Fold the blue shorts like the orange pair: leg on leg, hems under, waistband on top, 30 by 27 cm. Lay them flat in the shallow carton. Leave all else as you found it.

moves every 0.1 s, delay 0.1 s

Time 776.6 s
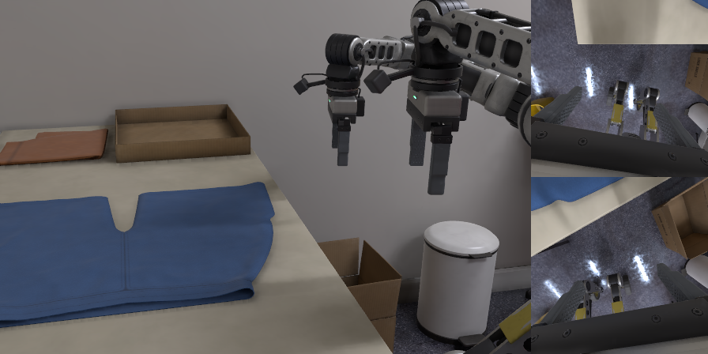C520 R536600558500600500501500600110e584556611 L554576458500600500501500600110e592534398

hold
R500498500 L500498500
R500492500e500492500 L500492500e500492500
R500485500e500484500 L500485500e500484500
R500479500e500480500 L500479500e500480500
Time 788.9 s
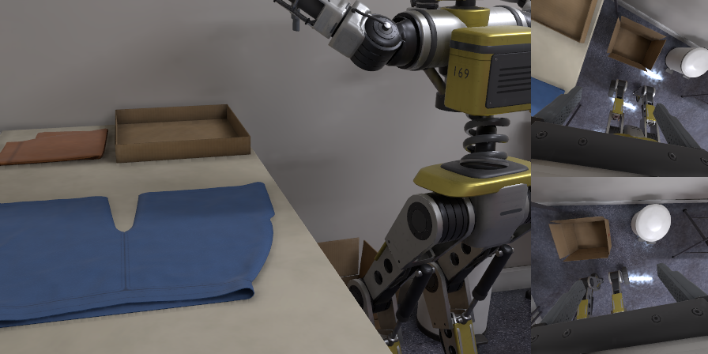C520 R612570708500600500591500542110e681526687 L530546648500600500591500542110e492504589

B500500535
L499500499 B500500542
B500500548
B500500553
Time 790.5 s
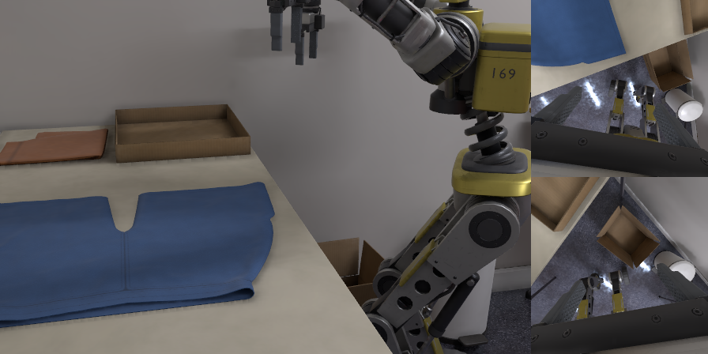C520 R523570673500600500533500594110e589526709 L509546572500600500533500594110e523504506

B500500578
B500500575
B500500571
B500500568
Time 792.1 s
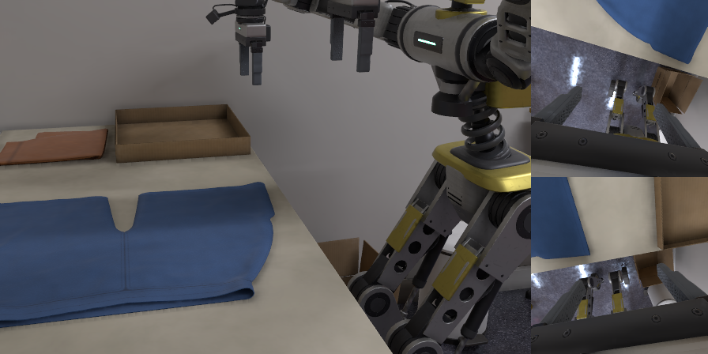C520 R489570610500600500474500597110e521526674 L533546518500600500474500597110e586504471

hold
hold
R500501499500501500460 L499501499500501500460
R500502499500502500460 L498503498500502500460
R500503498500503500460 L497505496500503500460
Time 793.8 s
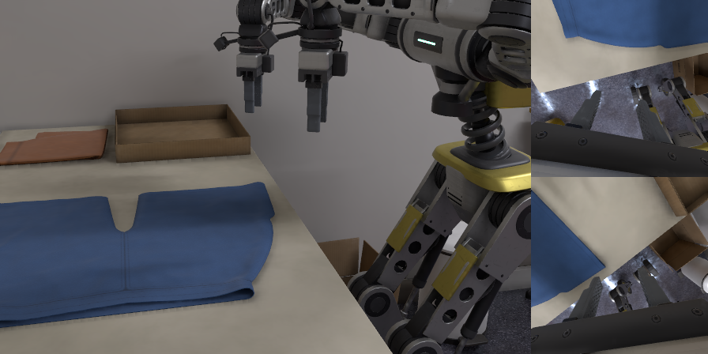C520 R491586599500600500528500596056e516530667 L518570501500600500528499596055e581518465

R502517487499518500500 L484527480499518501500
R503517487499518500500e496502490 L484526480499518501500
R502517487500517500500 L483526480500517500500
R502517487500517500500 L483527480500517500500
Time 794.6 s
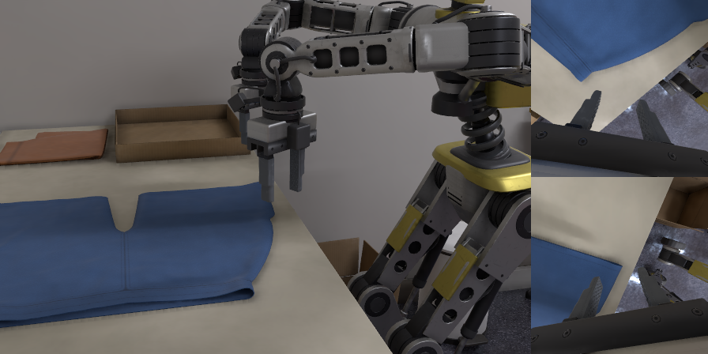C520 R493601587500600500574500567056e512535656 L503594483500600500574500568055e573529466

R502517487500517501500 L484526480499518500500
R502516488500516500500 L484525481499517501500
R502516489500515500500 L485524482500516501500
R502514490499514500500 L487521484500514500500
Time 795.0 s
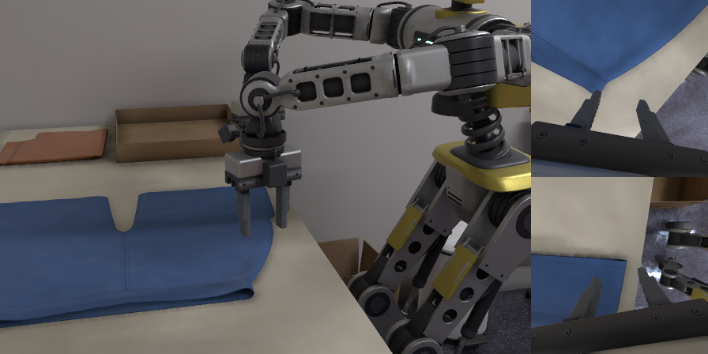C520 R494609581500600501589500546056e510538650 L496605474500600500589500546055e567536469

R502512491499512500500 L488519486500512500500
R501510492500510500500 L490515488500511501500
R501509493500509500500 L492513490500509501500
R501507495500507500500 L493511492499507500500
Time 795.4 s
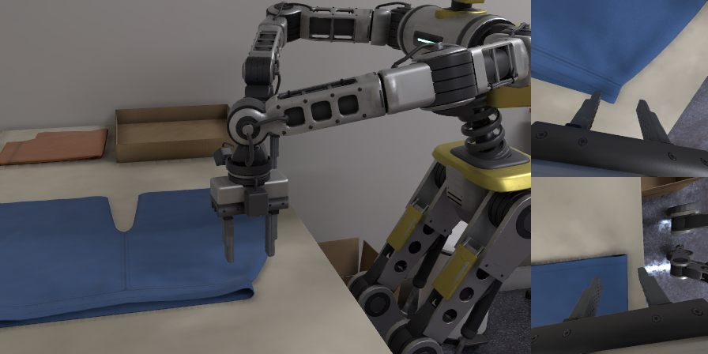C520 R494614577500600500596500529056e509541646 L491613468500600501596500529055e562543473

R501505497500505500500 L494508494499505500500
R500504497500504500500 L496505496500504500500
R500502498 L498503497
hold
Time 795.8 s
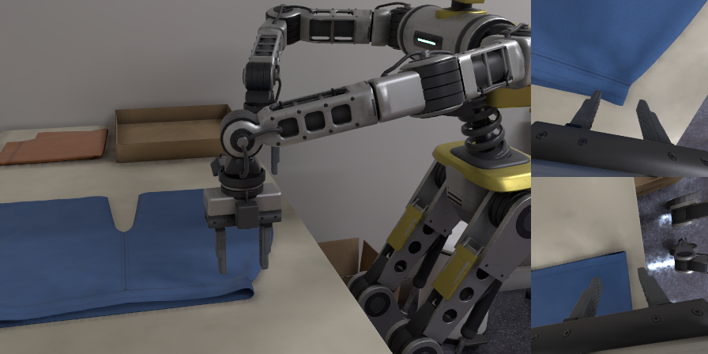C520 R494617576500600500598500522056e509543644 L488616466500600500598500522055e558546476

R500500500
L500500500
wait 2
R500501500 L500501500
R500503500 L500503500
R500506500 L499506500
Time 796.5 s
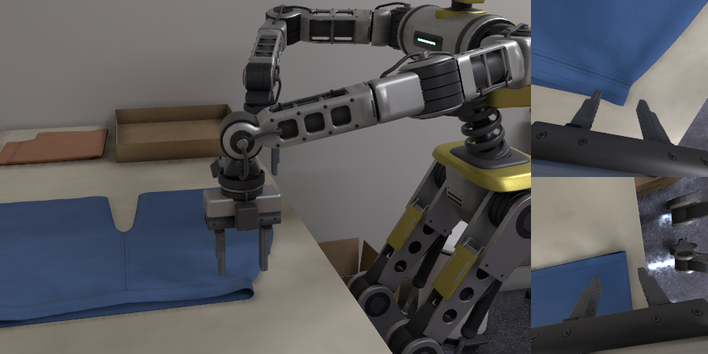C520 R494617576500600500598500522056e509543644 L488617465500600500598500522055e558546476

R499508500 L499508500
R499509501 L498509500
R499510501 L498510499
R499511501 L499511499
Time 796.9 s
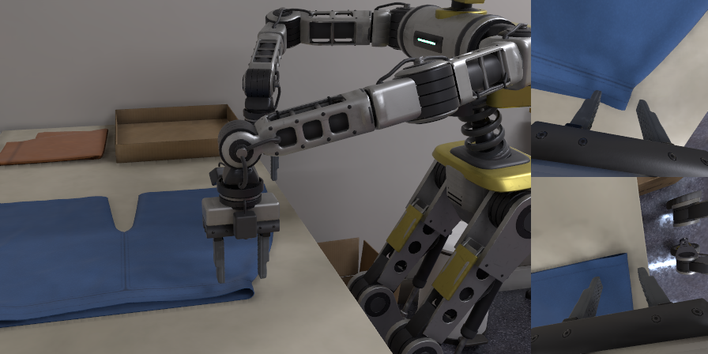C520 R494621576500600500598500522056e509544644 L488621465500600500598500522055e557548477

R499511500 L499510499
R499509500 L498509500
R499508500 L498509500
R500506500 L499507500
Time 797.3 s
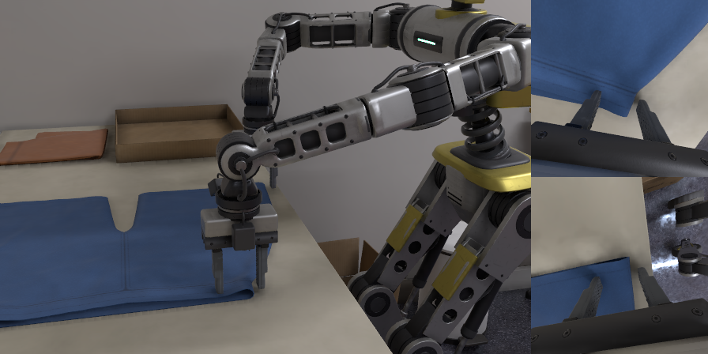C520 R494625576500600500598500522056e509547643 L487625465500600500598500522055e555551479

R500504500 L500504499
hold
hold
R500502500500500500497 L500503500500500500497
hold
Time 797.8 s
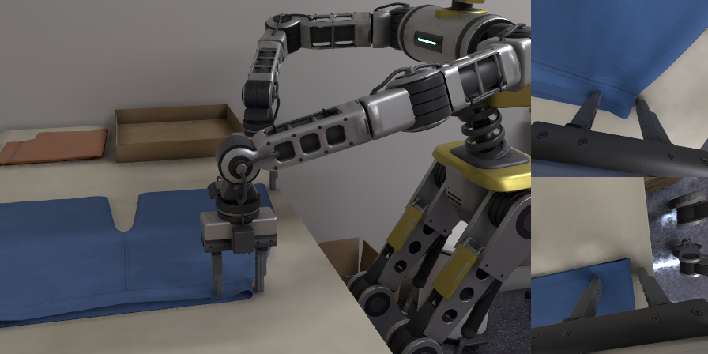C520 R494626576500600500598500522056e509548643 L487626465500600500598500522055e555552480

L501503500500500499497
R501502500500500499497
L502503500500501499497
R501502500500500499497
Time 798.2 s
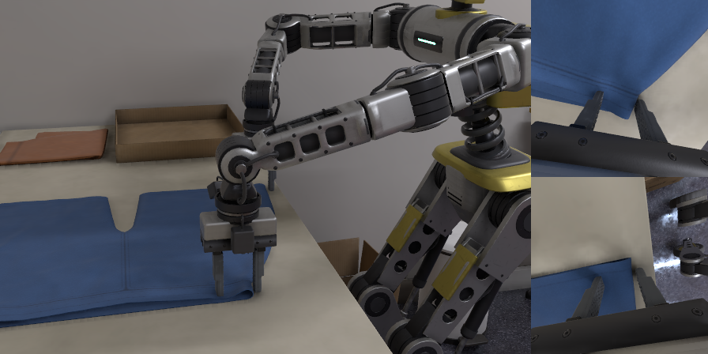C520 R493626576499600500598501522050e509548643 L487626465499600500598501522049e555552480

L501503500500500499497
R501502501501500499497
L502503500500500499497
R501502500500500499497
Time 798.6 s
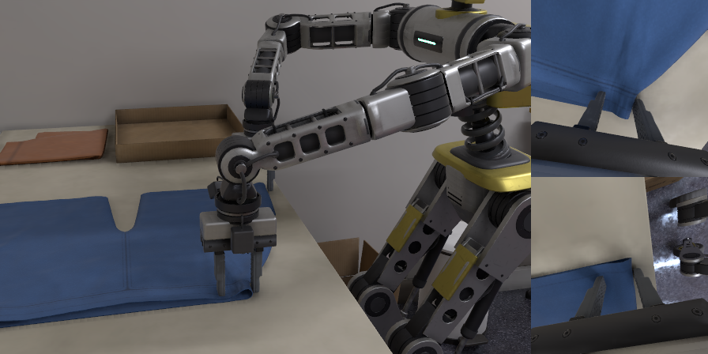C520 R493626576499600500598501522044e509548643 L487626465499600500598501522043e555552480

L502503500500500499497
R501502501500500499497
L502503500500500499497
R501502501501500499497
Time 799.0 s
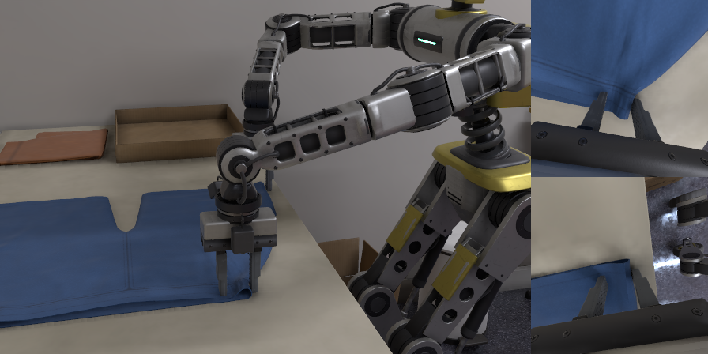C520 R493626576500600499598501522039e509548643 L487626465499600500598501522038e555552480

L502503499500500499497
R501502500501500500497
L502503500500500499497
R501502501500500499497
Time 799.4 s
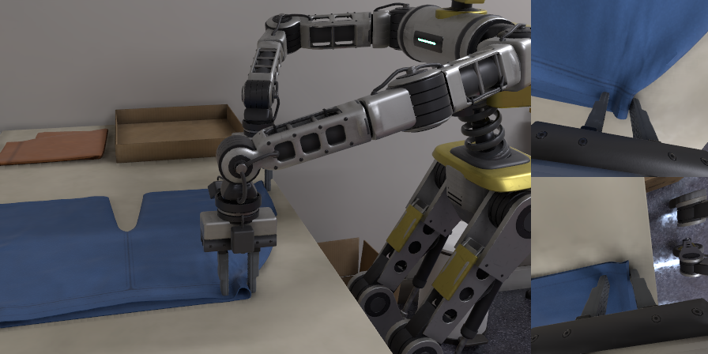C520 R493626576499600500598501522033e509548643 L487626465499600500598501522032e555552480

L502503499500500499497
R501502501500500499497
L502503499501500499497
R501502501501500499497
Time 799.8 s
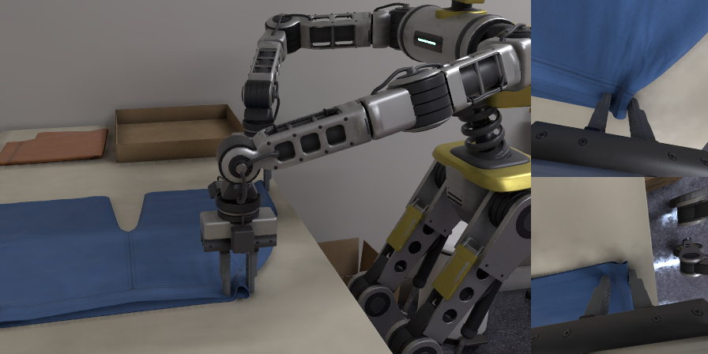C520 R493626576499600499598501522028e509548643 L487626465499600500598501521027e555552480

L502503500500499499497
R501502501500500500497
L502503499500500499497
R500502501501500499497
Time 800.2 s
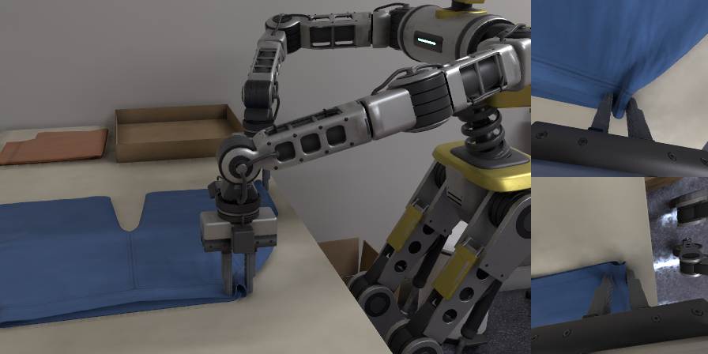C520 R494626576499600499598501522023e509548643 L487626465499600500598501522022e555552480

L502503499500500499497
R501502500500500499497
L502503499500500499497
R501502501501500500497
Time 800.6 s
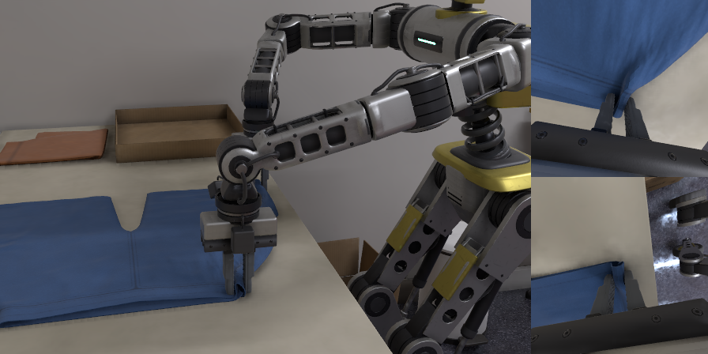C520 R493626576500600500598500522017e509548643 L487626465499600501598501522017e555552480

L502503499499500499497
R501502501500500499497
L502503499500500499497
hold
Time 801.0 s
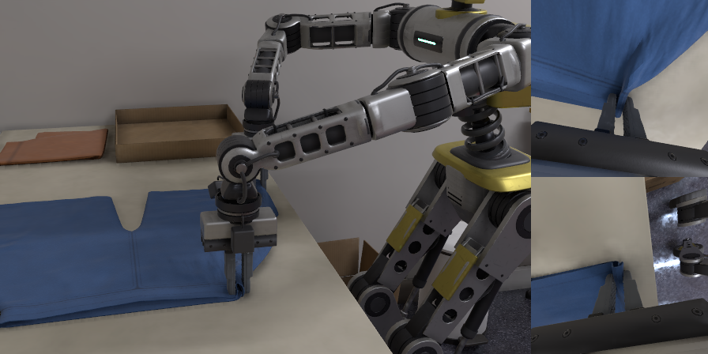C520 R493626576500600500598501522013e509548643 L487626465499600500598501522012e555552480

hold
hold
hold
R501502501501500500495 L501503499500500499497
hold
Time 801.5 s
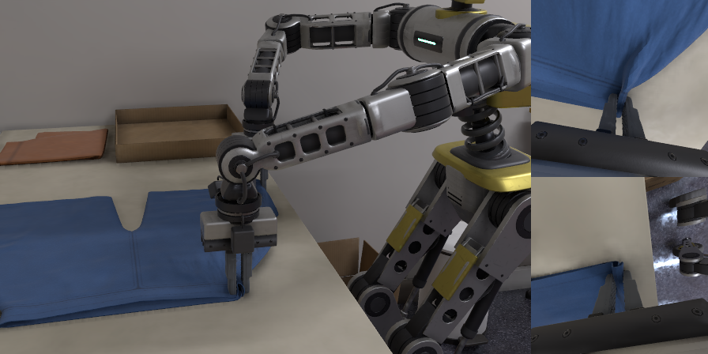C520 R493626576500600499598501522013e509548643 L487626465499600500598501521006e555552480

L501503499500500499497
hold
R500502500500500499496
hold
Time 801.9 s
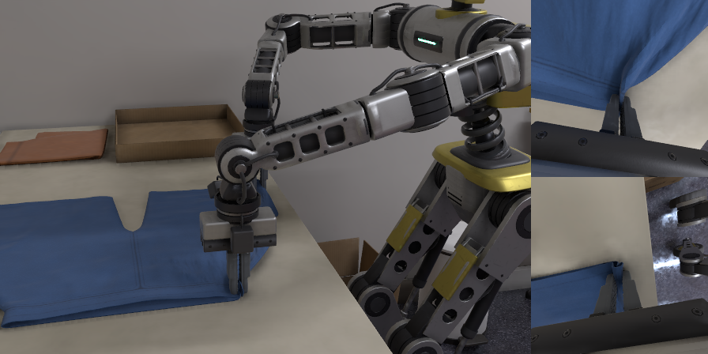C520 R494626576499600500598501522011e509548643 L487626465500600501598500521005e555553481

R500501501 L502502499
R501499501
R501496501 L503500499e503495497
R501492501 L504497500
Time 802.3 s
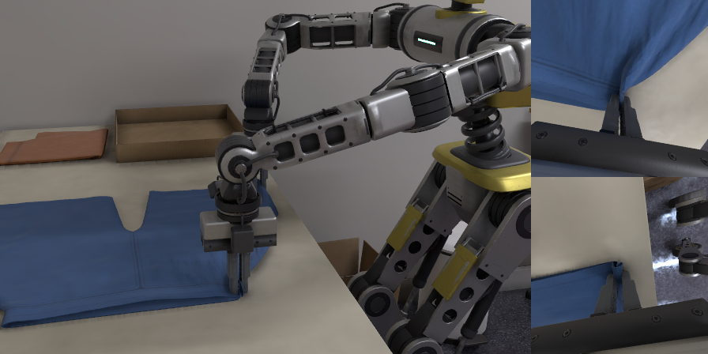C520 R494626576500600499598500522010e509548643 L487626465500600501598500521005e555552480

R502488500 L505494500
R503485500 L506491500
R504483501 L506489501
R505481502 L507488502
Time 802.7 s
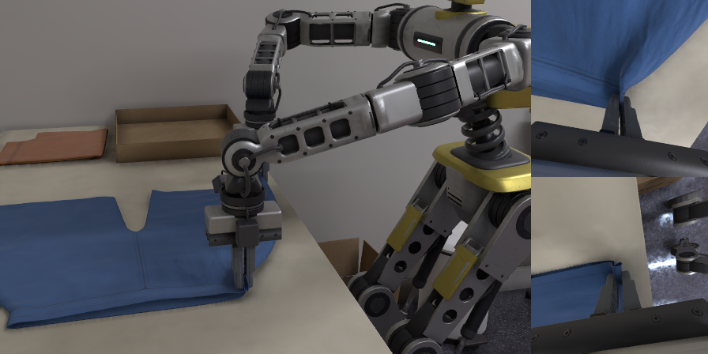C520 R495621576500600500598500522010e509545644 L489623465500600501598500521004e557549477

R506479502e501484504 L509488502
R508478502e501483504 L511487502
R509478502e501489504 L512487503
R509480502e501491503 L513488503
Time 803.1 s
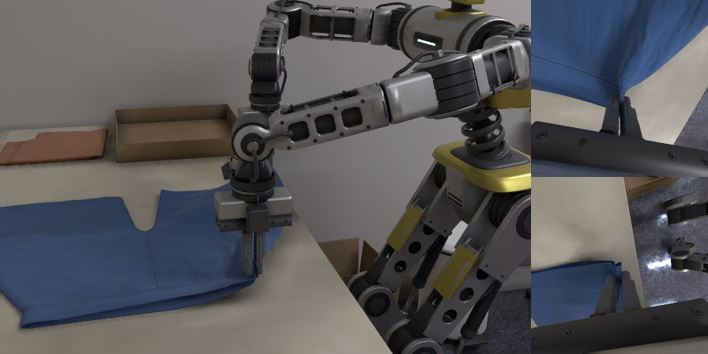C520 R498611577500600500598500522010e509539646 L493617466500600500598500521004e562545472

R509483502 L514491503
R510484503 L514492503
R511485503 L515492504
R512486503 L516492504
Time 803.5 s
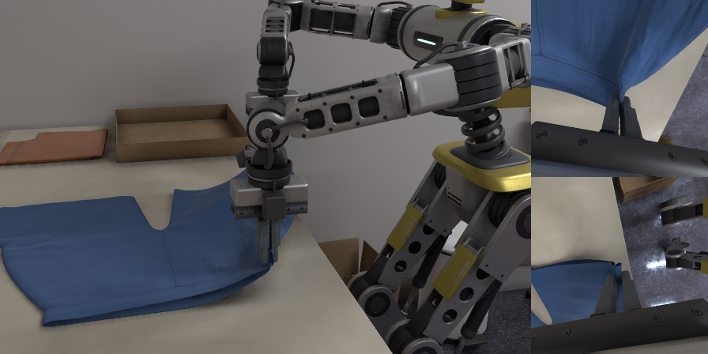C520 R501604578500600500598500522010e510535649 L498614468500600500598500521004e569541467

R513486503 L517493504
R514487503 L517493504
R515488504 L518494504e518492492
R516488504 L520494504
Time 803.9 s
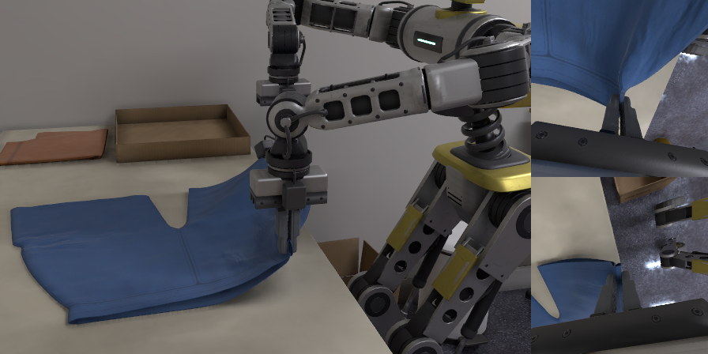C520 R508597579500600500598500522010e511532651 L507610470500600500598500521004e576539463

R517489504 L521494505
R517490504 L521495505
R518491504 L521496505
R518492504 L521496505
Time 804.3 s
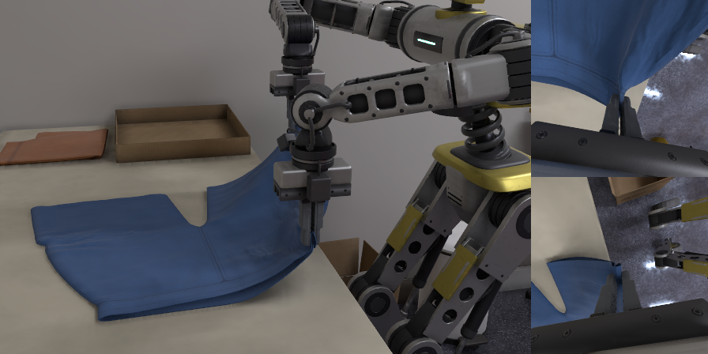C520 R516592581500600499598500522010e511529653 L516608472500600500598500521004e584537459

R516494504 L519497504
R515496504 L517498504
R513497504 L516499504
R512498503 L514499503
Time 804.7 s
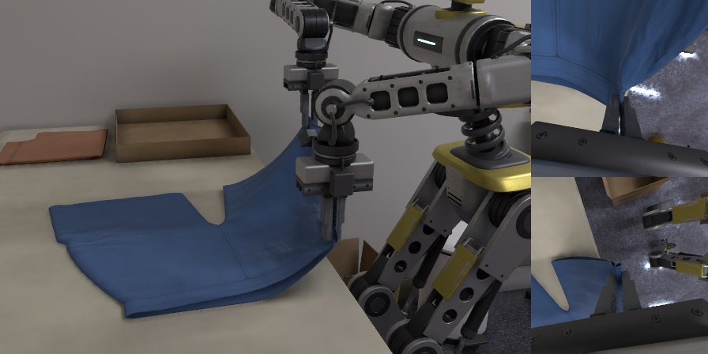C520 R523590583500600500598500522010e512528654 L524606474500600500598500521004e592537457

R510499502 L511500502
R507499501e501495498 L509500502
R505499501 L506500501
L503500500
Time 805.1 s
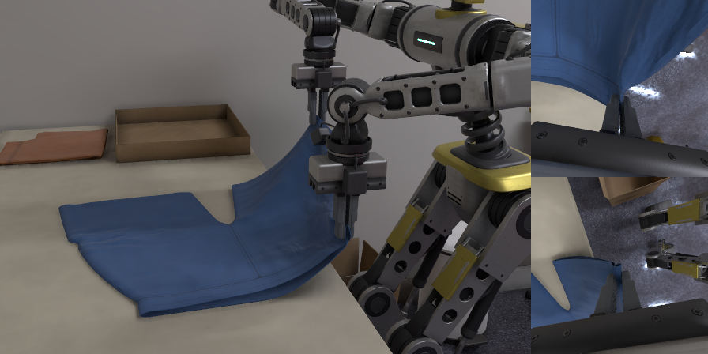C520 R526589583500600500598500522010e512526654 L529606475500600501598500521004e597538455

R501500501 L501500500
hold
hold
hold
L500500500
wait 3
R501499500 L501500500
R502497500 L501499500
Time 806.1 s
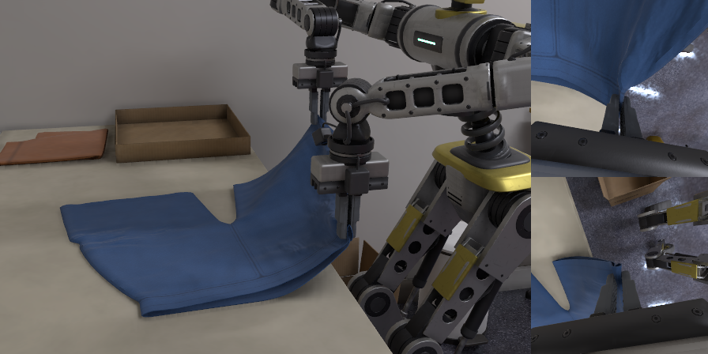C520 R527589584500600500598500522010e513526654 L530606475500600501598500521004e598538455

R504494501 L502498500
R505492501 L502497500
R505490501 L502497500
R505488501 L502496500
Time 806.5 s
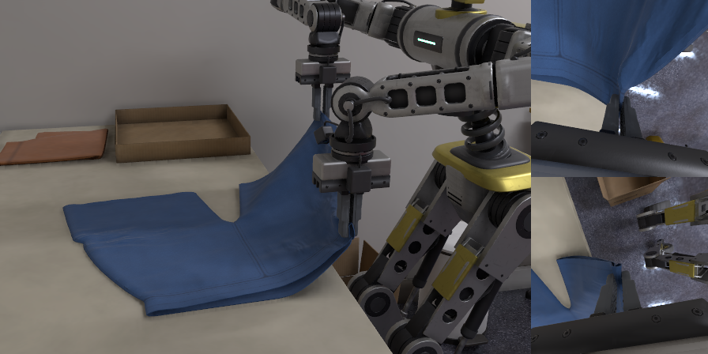C520 R528587584500600500598500522010e513525654 L530606475500600501598500521004e599538455

R505485501 L502495500
R504484501 L501494500
R502483500 L500492500
R499482499 L499491499
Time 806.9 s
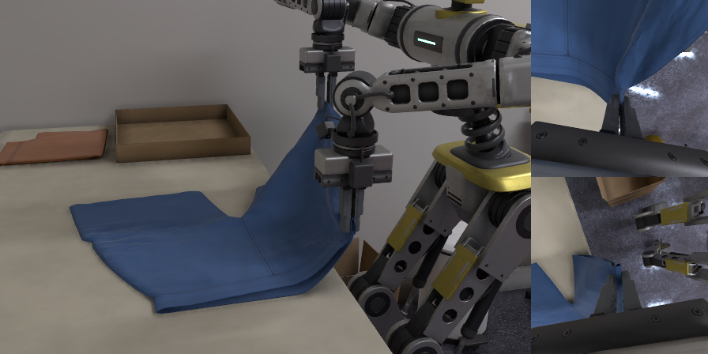C520 R531580584500600500598500522010e514522654 L531603475500600501598500521004e599538455

R493482498501500500500 L496491498
R486482496 L493490498
R480483495 L489490497
R476484494 L487490495499500500500e489492503
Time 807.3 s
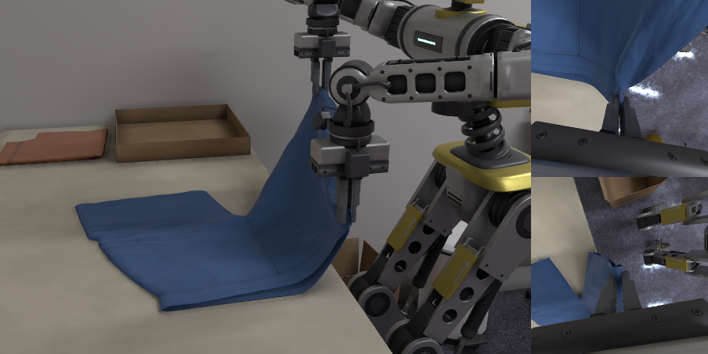C520 R527573583500600500598500522010e515519654 L529599474500600501598500521004e598536455

R473486492 L486490495
R472488492e500496493 L485490495
R472490492e500495493 L485493495
R472491492 L486494496
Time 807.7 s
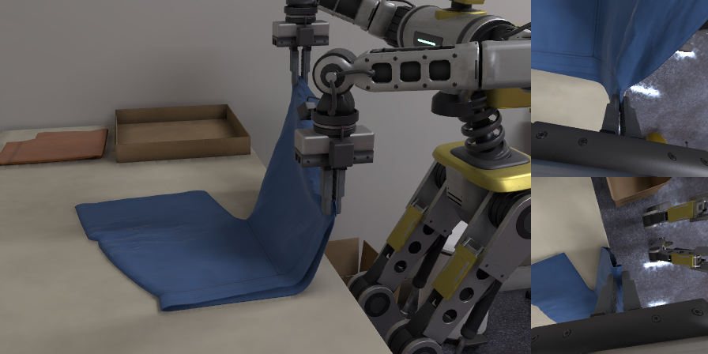C520 R516567580501600500598499522010e515518652 L523595472500600500598500521004e593534457

R470492492 L485495495
R469493491 L484495495
R467494491 L483495495
R466494491 L482495494
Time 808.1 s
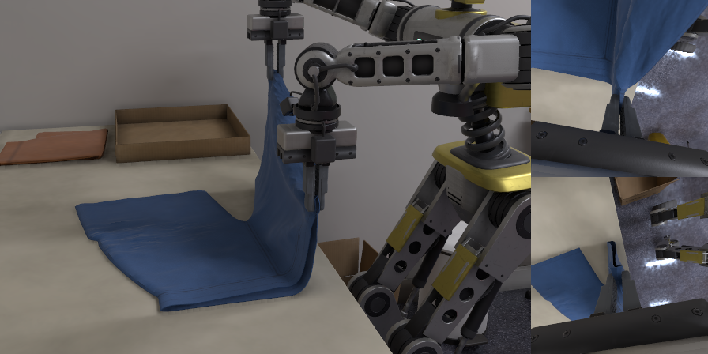C520 R501563576501600500598499522010e514517647 L515592470500600500598500521004e587532459

R467495491 L483496494
R470497492 L485497495
R473498493 L487498496
R476498494 L488498497
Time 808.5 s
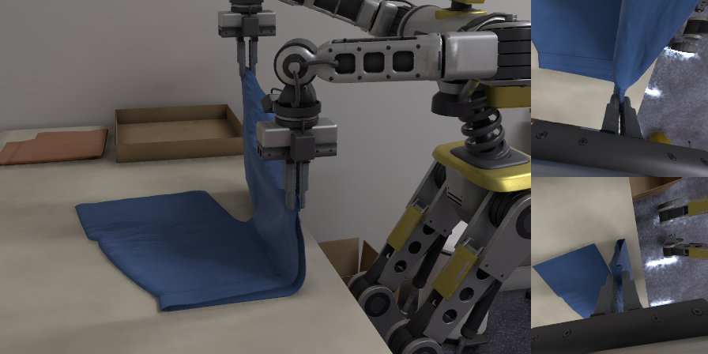C520 R488561573501600500598499522010e513518639 L509591468500600500598500521004e580532462

R481498495 L490499497
R486499496 L493500497
R490500497 L495500498
R494500498 L497499499
